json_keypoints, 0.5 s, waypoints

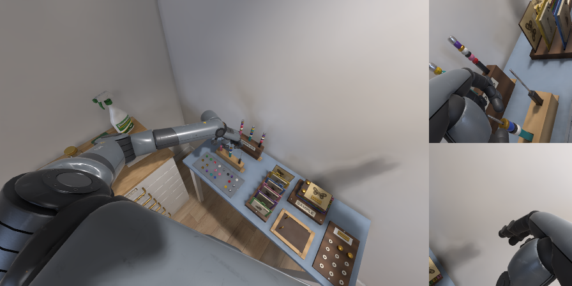R 421 -435 1375, 0 0 -100, 100 0 0, 96, tips 17 -13 122, 29 106 123, 6 107 125, -18 107 121. L 577 116 931, 1 0 -100, -50 87 0, 11, tips 17 -27 108, 26 -64 109, 6 -44 70, -13 -41 62. Base. Head 22 53. Camera 119 28 1573, 56 23 -80, 37 -93 0
{"right": {"points": [421.5, -435.5, 1494.5, 363.4, -435.5, 1374.6, 479.4, -435.4, 1374.5], "thumb": [16.8, -12.7, 121.9], "index": [29.1, 106.0, 123.5], "middle": [5.6, 107.0, 124.6], "ring": [-18.0, 106.8, 121.1]}, "left": {"points": [576.4, 115.3, 1051.2, 569.5, 129.0, 931.2, 584.9, 102.1, 931.2], "thumb": [16.8, -26.6, 107.9], "index": [25.5, -64.4, 108.9], "middle": [5.6, -43.8, 70.3], "ring": [-13.3, -40.8, 61.9]}, "base": [0.0, 0.0, 0.000], "head": [0.382, 0.922]}

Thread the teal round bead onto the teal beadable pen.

{"right": {"points": [421.6, -435.8, 1494.4, 363.5, -435.8, 1374.5, 479.5, -435.6, 1374.4]}, "left": {"points": [556.5, 123.3, 1075.3, 553.0, 138.7, 955.3, 562.0, 108.4, 955.4], "thumb": [16.9, -26.9, 107.9], "index": [25.8, -65.3, 108.9], "middle": [5.6, -43.7, 74.8], "ring": [-13.2, -40.4, 66.6]}}
